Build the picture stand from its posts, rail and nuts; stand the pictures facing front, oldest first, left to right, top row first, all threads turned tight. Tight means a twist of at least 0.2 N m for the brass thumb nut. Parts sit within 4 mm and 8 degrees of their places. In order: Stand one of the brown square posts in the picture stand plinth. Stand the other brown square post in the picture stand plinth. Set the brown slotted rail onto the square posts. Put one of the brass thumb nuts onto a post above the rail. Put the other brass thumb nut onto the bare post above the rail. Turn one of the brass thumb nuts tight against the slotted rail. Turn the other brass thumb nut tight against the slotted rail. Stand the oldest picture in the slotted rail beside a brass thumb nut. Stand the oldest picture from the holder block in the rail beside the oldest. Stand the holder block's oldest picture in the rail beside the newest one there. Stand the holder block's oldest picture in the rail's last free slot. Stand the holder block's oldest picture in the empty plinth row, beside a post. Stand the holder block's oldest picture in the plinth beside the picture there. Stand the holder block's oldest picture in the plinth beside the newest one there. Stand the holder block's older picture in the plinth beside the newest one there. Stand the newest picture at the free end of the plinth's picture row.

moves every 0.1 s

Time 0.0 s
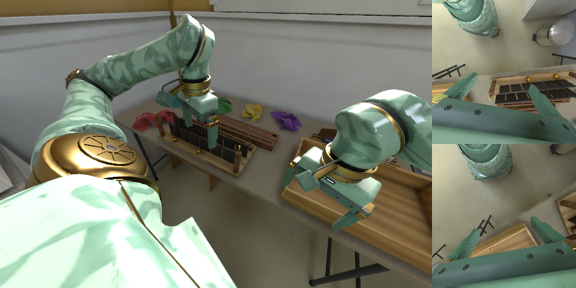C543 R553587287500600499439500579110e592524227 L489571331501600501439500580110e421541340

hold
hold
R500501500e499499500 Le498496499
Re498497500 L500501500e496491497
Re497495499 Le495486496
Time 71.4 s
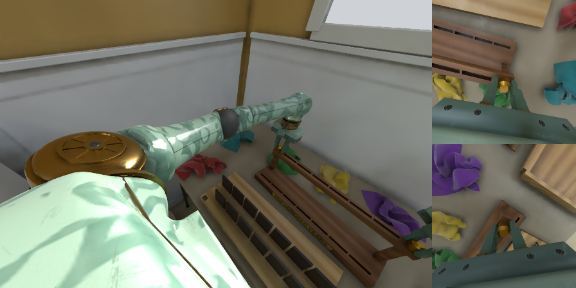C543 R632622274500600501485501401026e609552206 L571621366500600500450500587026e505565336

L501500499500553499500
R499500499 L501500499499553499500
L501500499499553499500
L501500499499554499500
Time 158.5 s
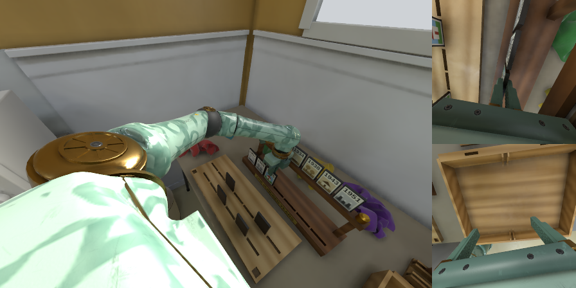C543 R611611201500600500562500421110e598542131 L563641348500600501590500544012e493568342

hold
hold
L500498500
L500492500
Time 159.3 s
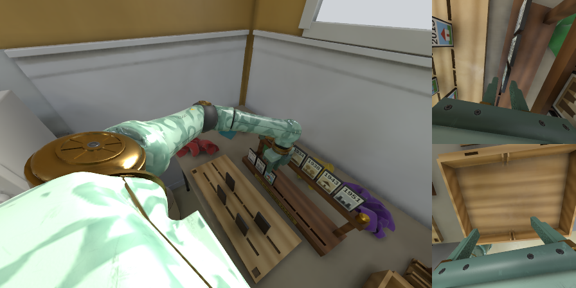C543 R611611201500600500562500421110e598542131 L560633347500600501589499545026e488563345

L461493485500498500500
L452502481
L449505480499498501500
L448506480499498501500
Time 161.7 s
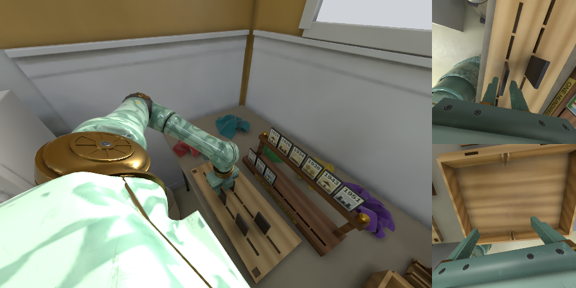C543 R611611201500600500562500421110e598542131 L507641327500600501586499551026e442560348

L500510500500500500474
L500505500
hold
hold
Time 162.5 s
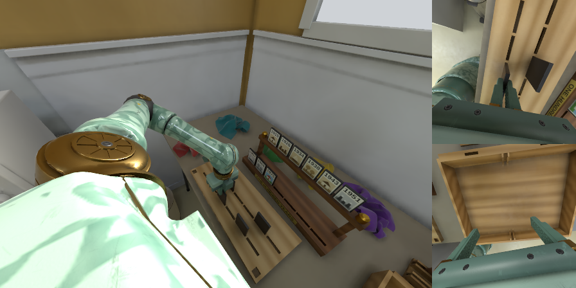C543 R611611201500600500562500421110e598542131 L507642327500600501586499552007e442560348

L511477500500485500500
L520481501500472500500
L528488502500459500500
L534493503500452500500e532500506
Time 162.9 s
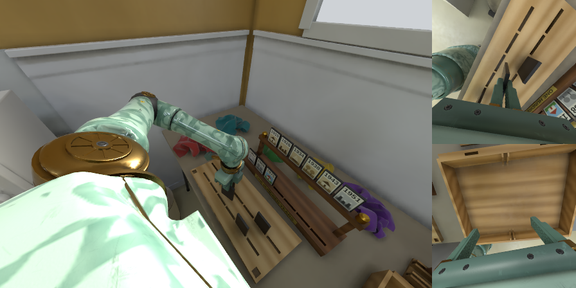C543 R611611201500600500562500421110e598542131 L514635327500600501560499580007e448560349

L536495503500449500500e534500505
L536495503500448500500
L535496502500448500500
L536496502501448500500
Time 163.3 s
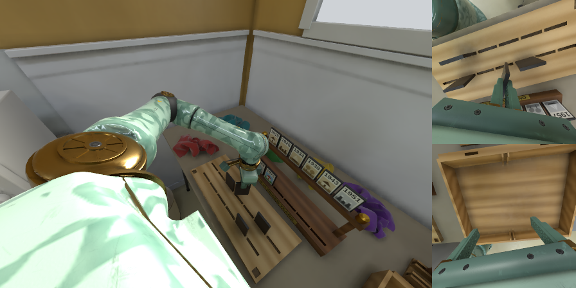C543 R611611201500600500562500421110e598542131 L529633329500600500490500600007e462560351

L536498502501448500500
L536500502500448500500
L535501502500448499500
L535502502501448499500
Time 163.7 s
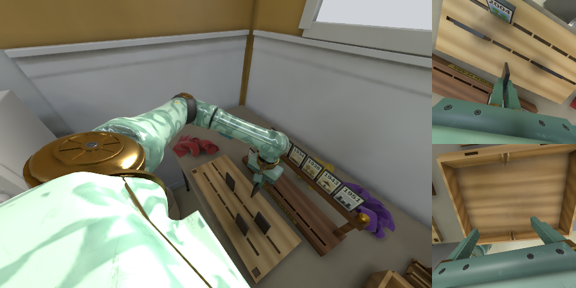C543 R611611201500600500562500421110e598542131 L545633329500600500425500566007e477560349

L535503502501448500500
L535503502500448500500
L535503502500449500500
L531503502500454500500
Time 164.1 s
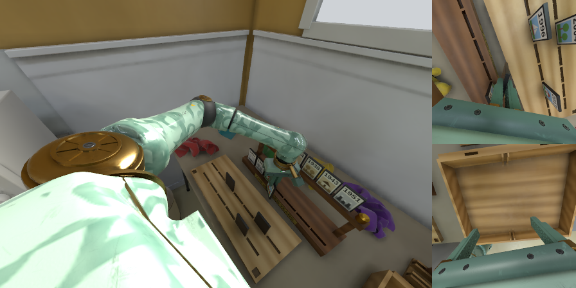C543 R611611201500600500562500421110e598542131 L559634330499600499400499497007e491561345

L526502502501461500500
L517501502501474499500
L509500501501485499500
L503500500
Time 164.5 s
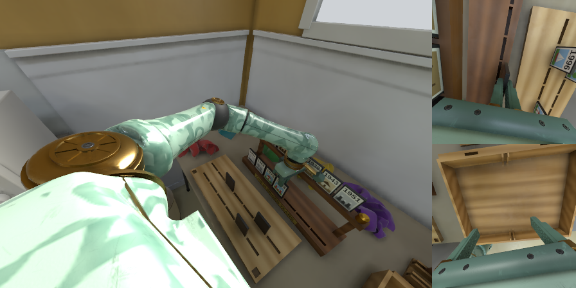C543 R611611201500600500562500421110e598542131 L567635331500600500410500457007e498561342

L501500500500498500500
hold
hold
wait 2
L499499500
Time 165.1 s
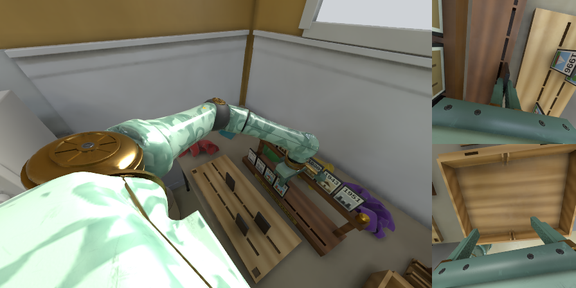C543 R611611201500600500562500421110e598542131 L568635331500600500411500455007e499561342

hold
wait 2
L504500504
L508502509
L506504507501501499500
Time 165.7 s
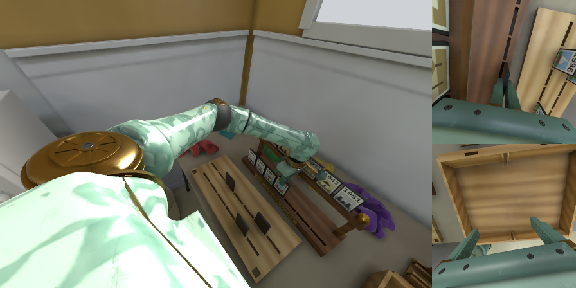C543 R611611201500600500562500421110e598542131 L570635333500600500411500455007e500561341

L501507502
L499509499
L499511499
L500510500
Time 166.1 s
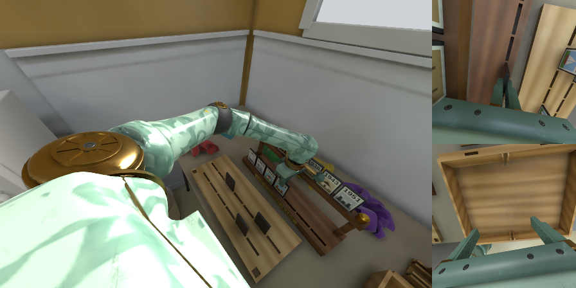C543 R611611201500600500562500421110e598542131 L570638333501600501410501456007e500563340

L500508500
hold
L499502499
hold
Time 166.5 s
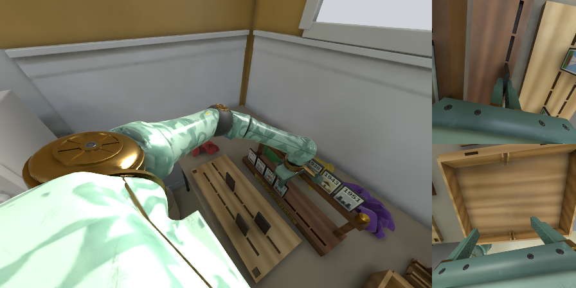C543 R611611201500600500562500421110e598542131 L570641333501600501410501456007e501564340

hold
L500502500500500501519
hold
hold
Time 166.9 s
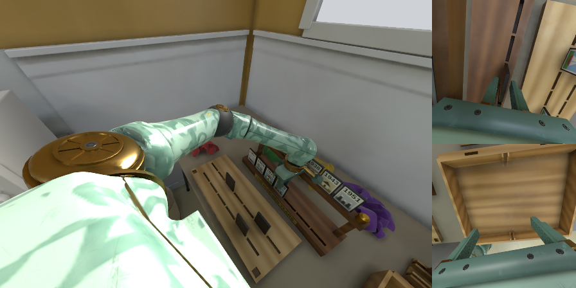C543 R611611201500600500562500421110e598542131 L570642333500600501410501456026e501564339

hold
L499495499
L499489499
L498482498500505500500
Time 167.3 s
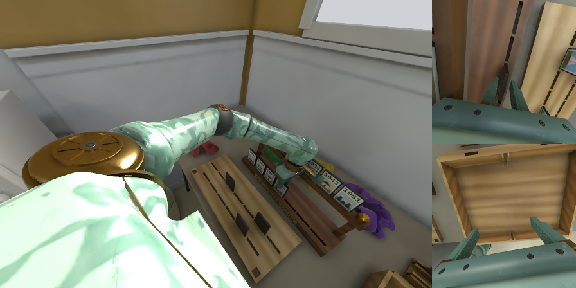C543 R611611201500600500562500421110e598542131 L570640333500600501410501456026e500563340

L496477495499514500500
L492479490499525500500
L488485485500537500500
L485492482500545500500
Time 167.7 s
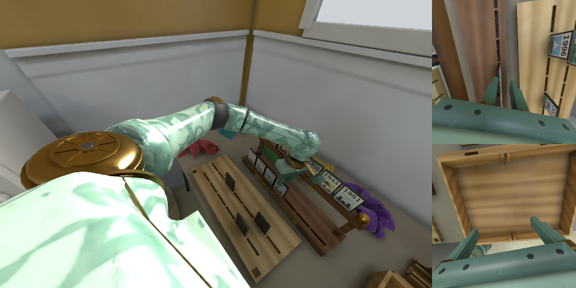C543 R611611201500600500562500421110e598542131 L568632330500600500402500481026e497560343

L485495481500548500500
L484498481499549500500
L484500480499550501500
L485502480500550501500
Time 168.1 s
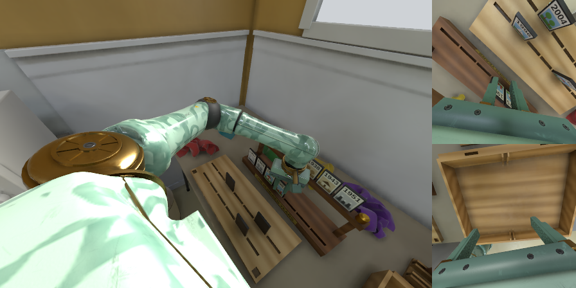C543 R611611201500600500562500421110e598542131 L561631322501600500413501548026e493562344

L485504480500549500500
L484505481499549500500
L484504481499549500500
L485504481500549500500
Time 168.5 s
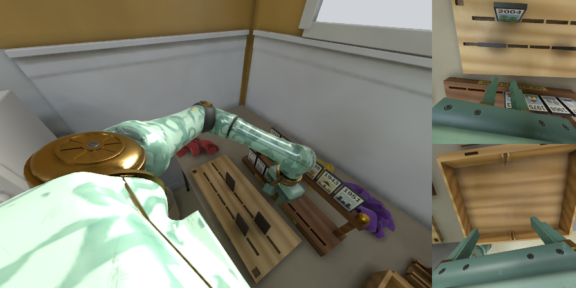C543 R611611201500600500562500421110e598542131 L554633313500600500475500597026e489565345

L485504480500549500500
L484505480500550501500
L485505481499550500500
L485504481499548500500
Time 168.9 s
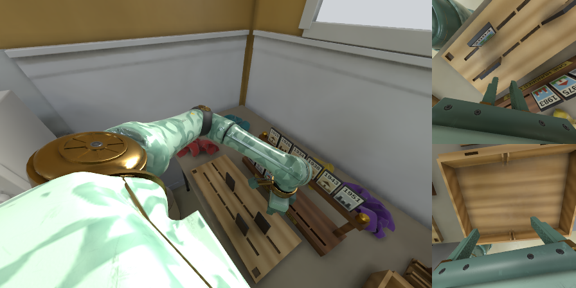C543 R611611201500600500562500421110e598542131 L549634306500600501537499593026e487568344

L486503482499544500500
L488503485500536500500
L492503490500524500500
L496501495500513500500
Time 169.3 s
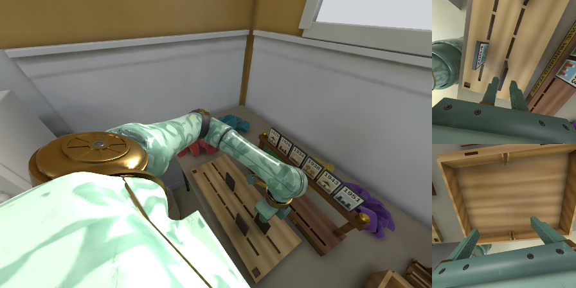C543 R611611201500600500562500421110e598542131 L543636299500600500582500558026e486570344

hold
hold
hold
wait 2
L500503500
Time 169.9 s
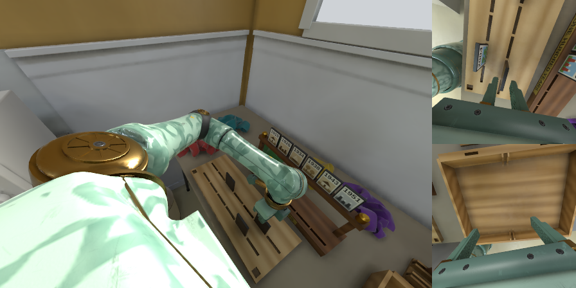C543 R611611201500600500562500421110e598542131 L543636299500600500586500552026e486571344

L500508500
L499514500
L499517500
L500515501501500499500
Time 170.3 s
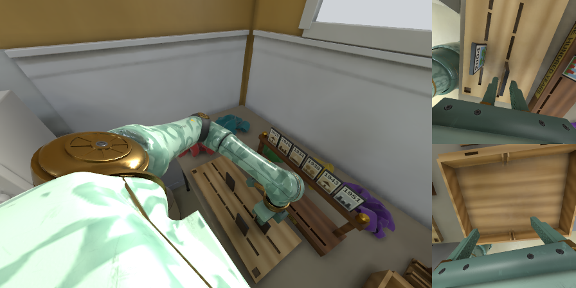C543 R611611201500600500562500421110e598542131 L543641299500600500586500552026e486574342

L500510500501501499474
L500505500
L500502500500500500500
hold
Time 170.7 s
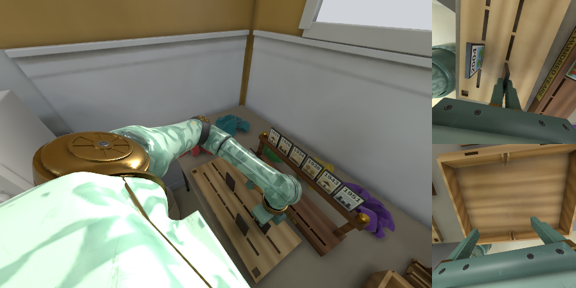C543 R611611201500600500562500421110e598542131 L543644299501600501586499551007e486575342

L500500500
L500496500
L500490500500499500500
L502480502500493500500
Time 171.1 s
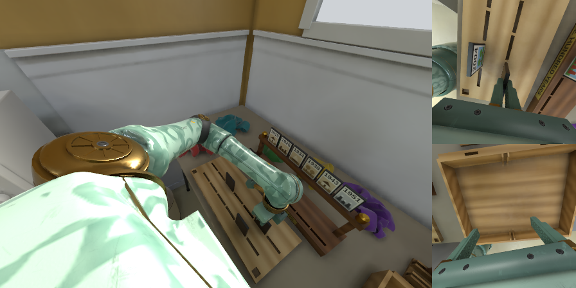C543 R611611201500600500562500421110e598542131 L543641299500600501585499552007e486574342

L505475503500484500500
L511478506500471500500
L515485508500459500500
L518489509500451500500
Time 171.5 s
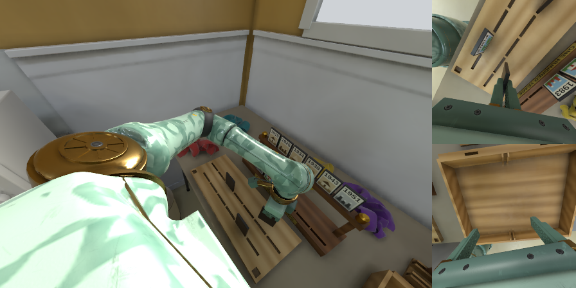C543 R611611201500600500562500421110e598542131 L548633302501600501552499585007e489568344

L519492510500448500500
L519492510500448500500
L518492510500448500500
L518492510500448500500
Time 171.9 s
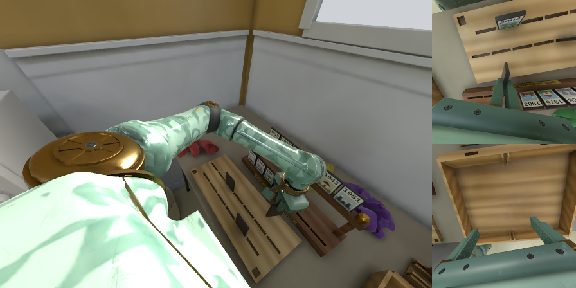C543 R611611201500600500562500421110e598542131 L556630306500600500479500598007e494564343

L519493510500448500500
L519492510501448500500
L519493510500448500500
L519496510500448500500
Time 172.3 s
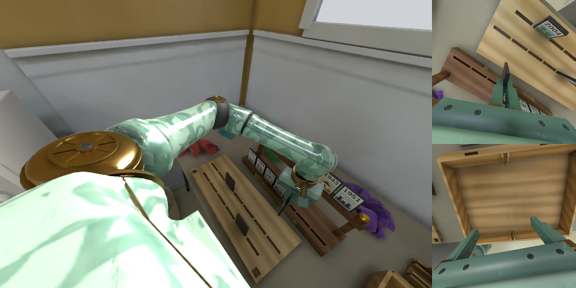C543 R611611201500600500562500421110e598542131 L564627310500600500418500557007e499559342

L518500510500448500500
L518507510501448500500e511501493
L518513510501449500500
L516516508500455500500
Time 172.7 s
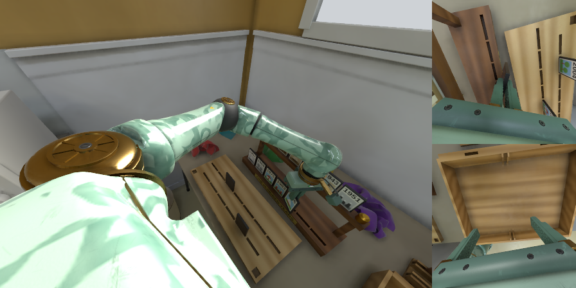C543 R611611201500600500562500421110e598542131 L572631314499600500401499486007e505559339

L513514507500463499500
L508510504501475499500
L504505502501486500500
L501501501500495500500
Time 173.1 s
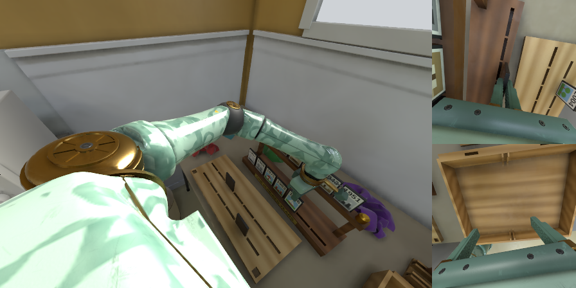C543 R611611201500600500562500421110e598542131 L575635316500600500410500457007e508560336

L500500501
L500500500500500500500
hold
hold
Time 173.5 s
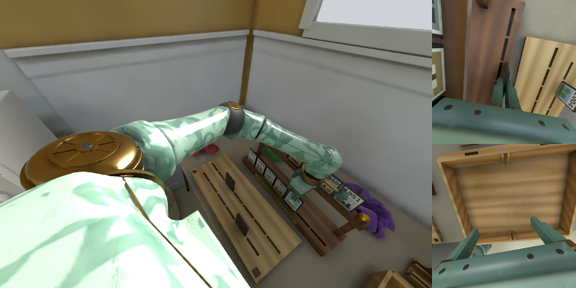C543 R611611201500600500562500421110e598542131 L575635316500600500410500456007e508560336

L499499500
hold
hold
hold
L504500506
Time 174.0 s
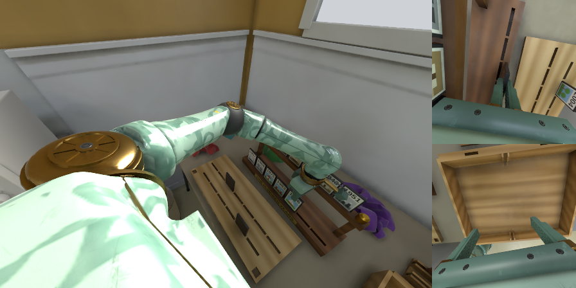C543 R611611201500600500562500421110e598542131 L575635316500600500410500456007e508560336

L507502510501500499500
L506504507
L502507502
L500509499
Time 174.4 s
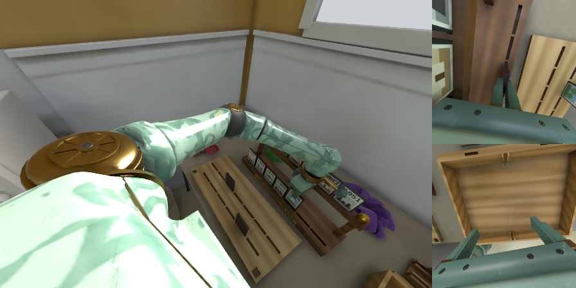C543 R611611201500600500562500421110e598542131 L577636319501600501410501456007e509562335

L499511499
L499510499
L499508500
hold
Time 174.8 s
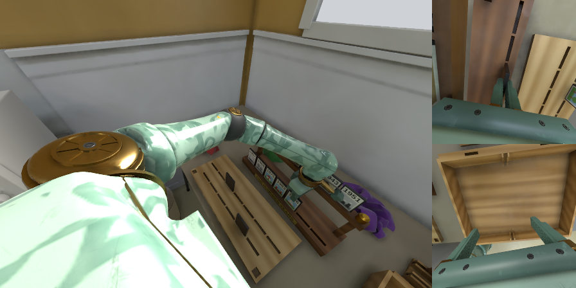C543 R611611201500600500562500421110e598542131 L577641319501600501410501456007e509564334

hold
hold
L500502500500500501519
hold
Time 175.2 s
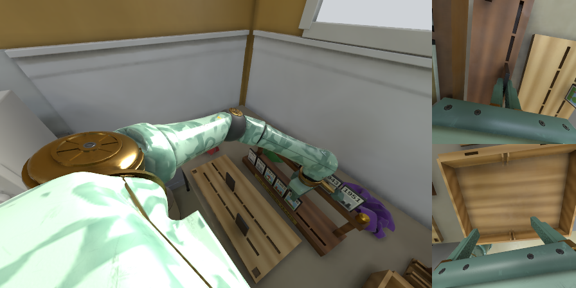C543 R611611201500600500562500421110e598542131 L577641319500600500410501456021e509564334

L499502500500500500500
L499500500
L499498500
L500492499
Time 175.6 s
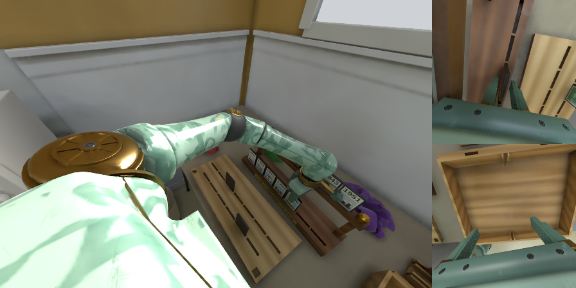C543 R611611201500600500562500421110e598542131 L577641319501600500410501456026e509564334

L499484499500501500500
L496476499500506500500
L492472497500513500500
L484480493500526500500
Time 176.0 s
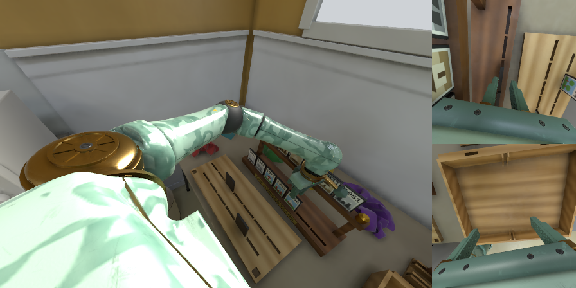C543 R611611201500600500562500421110e598542131 L575631317501600501405501468026e507559337

L476491490500539500500
L471499489500547501500
L470502488500549501500
L469504488499550501500
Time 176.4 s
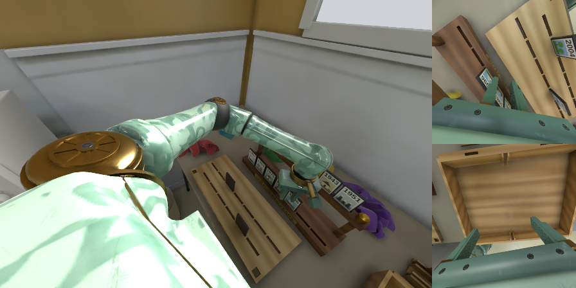C543 R611611201500600500562500421110e598542131 L563631313501600501406500534026e499560341

L469504488499550500500
L469504488500550500500
L469504488500550500500
L469504487500551501500
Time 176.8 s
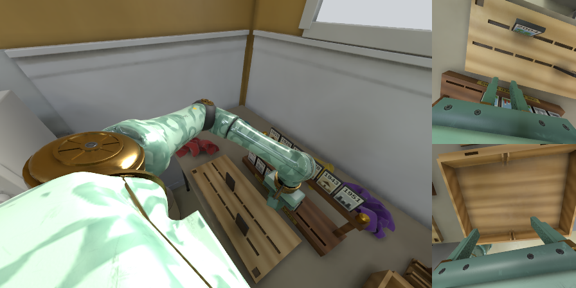C543 R611611201500600500562500421110e598542131 L550633308501600500453500588026e490563345

L469503487500551501500
L469503487500550501500
L469504488499550501500
L470504488499551501500
